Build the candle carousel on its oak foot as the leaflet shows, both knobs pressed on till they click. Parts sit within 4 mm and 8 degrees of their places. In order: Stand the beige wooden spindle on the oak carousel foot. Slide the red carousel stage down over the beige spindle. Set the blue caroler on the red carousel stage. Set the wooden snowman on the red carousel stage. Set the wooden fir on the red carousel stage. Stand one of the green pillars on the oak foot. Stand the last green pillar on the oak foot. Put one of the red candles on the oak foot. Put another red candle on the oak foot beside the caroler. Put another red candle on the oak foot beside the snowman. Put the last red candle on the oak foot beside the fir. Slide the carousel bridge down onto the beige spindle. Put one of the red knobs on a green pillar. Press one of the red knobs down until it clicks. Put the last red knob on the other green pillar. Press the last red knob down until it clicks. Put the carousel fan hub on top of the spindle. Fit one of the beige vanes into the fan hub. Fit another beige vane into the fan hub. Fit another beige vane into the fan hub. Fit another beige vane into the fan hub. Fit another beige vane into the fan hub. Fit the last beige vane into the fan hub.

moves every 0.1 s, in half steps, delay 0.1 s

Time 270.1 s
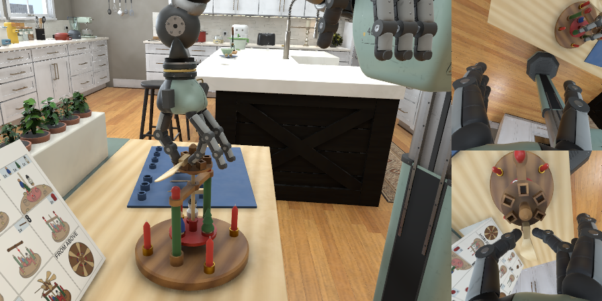C520 R481561412504600495594494465017t500482644i523589639m500517646r477589639e506465481 L538505358501600500473501596126t500576645i523426647m500426647r477426647e609426333

Ri500508494r500509493
R502496501t500498500m500501500r500506495
R502478501t500497500i500502498m500503500
R501458506t500497500r500502498
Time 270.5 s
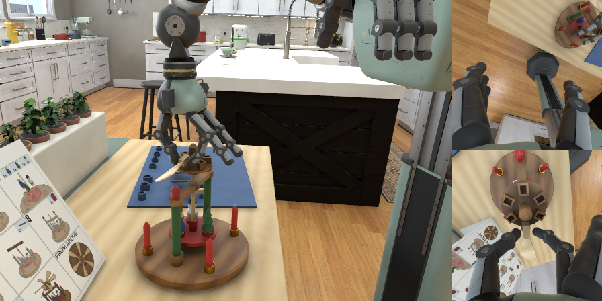C520 R481561412504600495594494465019t500481645i523601630m500518647r477599632e506465481 L538505358501600500473501596126t500576645i523426647m500426647r477426647e609426333

R501432521500502500500
R502424540500506500500r500501499
R500448576500514500500
R499488607501522498500e482486599
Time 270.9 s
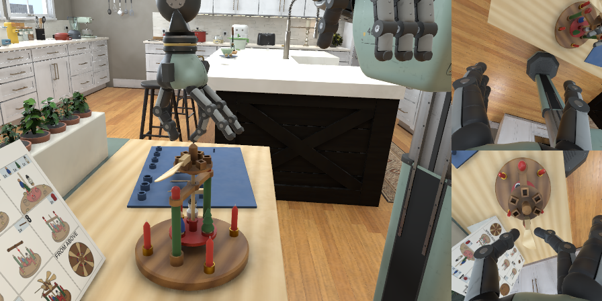C520 R481548415504600495593494464024t500478645i523602629m500520647r477602629e506457486 L539505357501600500473501596126t500576645i523426647m500426647r477426647e609426333

R497522619501526498500m500499500e481506607
R498540614501528498500e485522602
R501548614501528498500e490528598
R501548611501526498500
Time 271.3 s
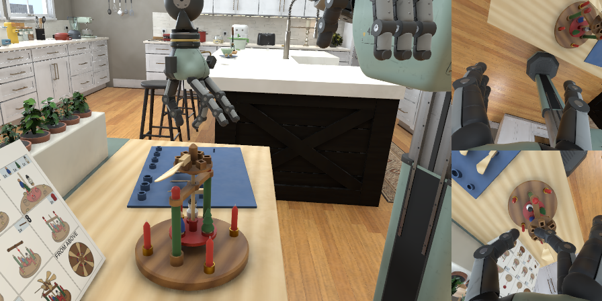C520 R480551439503600494585494447024t500478645i523602629m500520647r477602629e502457509 L538505358501600500473501596126t500576645i523426647m500426647r477426647e609426333

R501550611501526498500
R501550611500526500500
R501550614500526500500
R499550613501526498500e521526584
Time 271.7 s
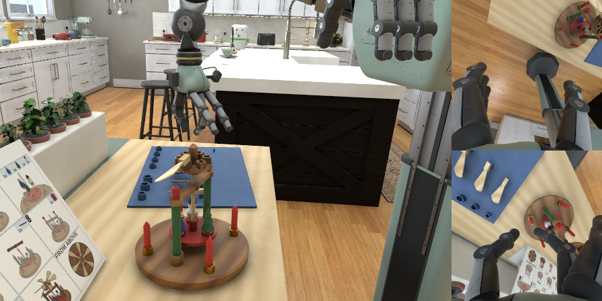C520 R480562463503600494572494431024t500478645i523602629m500520647r477602629e503464531 L539505358501600500473501596126t500576645i523426647m500426647r477426647e609426333

R499550613501526498500
R501550611502528501500
R501548611502528501500
R501548611501526498500
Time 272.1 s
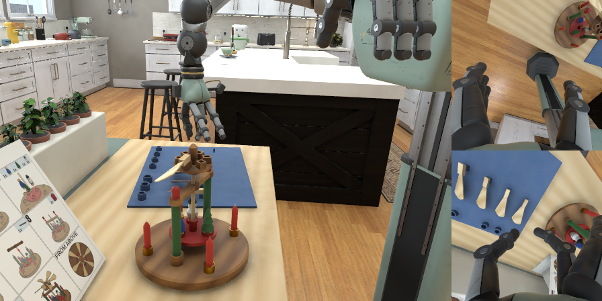C520 R479572484503600494559493420024t500478645i523602629m500520647r477602629e509471551 L538505358501600500473501596126t500576645i523426647m500426647r477426647e609426333

R501550611501526498500
R501550611502526501500
R499550610500526500500
R499550610500526500500
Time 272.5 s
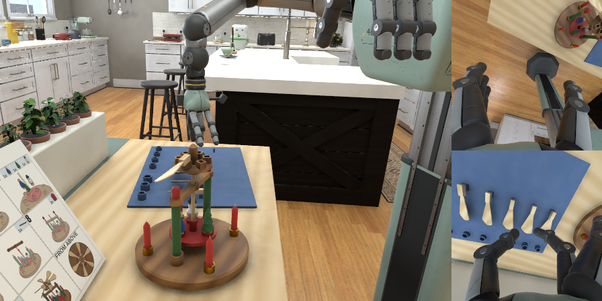C520 R479583508502600494542494409024t500478645i523602629m500520647r477602629e518478567 L538505358501600500473501596126t500576645i523426647m500426647r477426647e609426333

R501550611501526498500
R500548608502526501500
R501546604502526501500e539532532
R501540594500524500500
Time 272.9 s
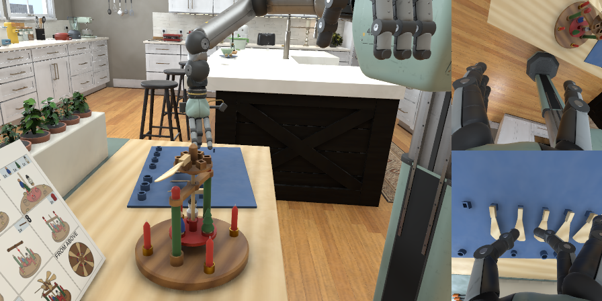C520 R479595532502600494523494403024t500478645i523602629m500520647r477602629e528484577 L538505358501600499473501596126t500576645i523426647m500426647r477426647e609426333

R501532574500518500500
R501524551502512501500
R502514524
R502506507
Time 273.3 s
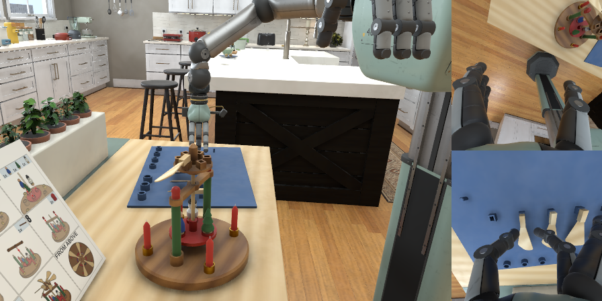C520 R478604552501600494506494400024t500478645i523602629m500520647r477602629e533488581 L538504358501600499473501596126t500576645i523426647m500426647r477426647e609426333

R501500498
hold
hold
hold
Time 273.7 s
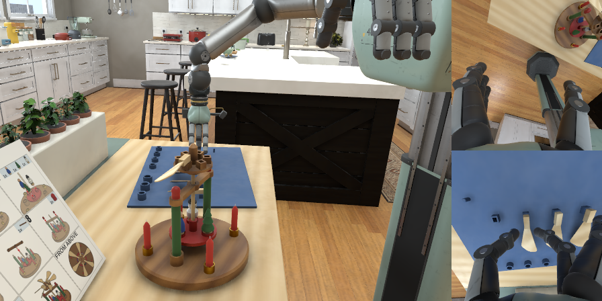C520 R478605553500600494506494400024t500478645i523602629m500520647r477602629e533489581 L538505358501600499473501596126t500576645i523426647m500426647r477426647e609426333

hold
hold
R504498495
R502498494
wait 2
